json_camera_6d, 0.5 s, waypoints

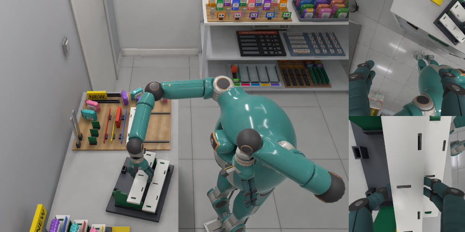R -157 294 1687, 6 69 72, 97 12 -19, 54, tips 0 -35 145, 12 36 147, -12 36 147. L 216 232 1181, 1 69 73, -40 -67 63, 126, tips 0 75 145, 12 -74 147, -12 -74 147. Base. Camera 1543, -1 -69 -73
{"right": {"position": [-0.157, 0.294, 1.687], "rotation": [0.220, -0.712, 0.666, 0.974, 0.120, -0.194], "gripper": 0.054, "thumb": [0.000, -0.035, 0.145], "index": [0.012, 0.036, 0.147], "middle": [-0.012, 0.036, 0.147]}, "left": {"position": [0.216, 0.232, 1.181], "rotation": [-0.918, 0.296, -0.264, -0.396, -0.665, 0.633], "gripper": 0.126, "thumb": [0.000, 0.075, 0.145], "index": [0.012, -0.074, 0.147], "middle": [-0.012, -0.074, 0.147]}, "base": [0.000, 0.000, 0.000]}

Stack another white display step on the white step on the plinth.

{"right": {"position": [-0.157, 0.301, 1.694], "rotation": [0.221, -0.716, 0.662, 0.973, 0.121, -0.194], "gripper": 0.040, "thumb": [0.000, -0.003, 0.134], "index": [0.012, 0.009, 0.140], "middle": [-0.012, 0.009, 0.140]}, "left": {"position": [0.216, 0.232, 1.181], "rotation": [-0.918, 0.296, -0.264, -0.396, -0.665, 0.633], "gripper": 0.126, "thumb": [0.000, 0.075, 0.145], "index": [0.012, -0.074, 0.147], "middle": [-0.012, -0.074, 0.147]}, "base": [0.000, 0.000, 0.000]}
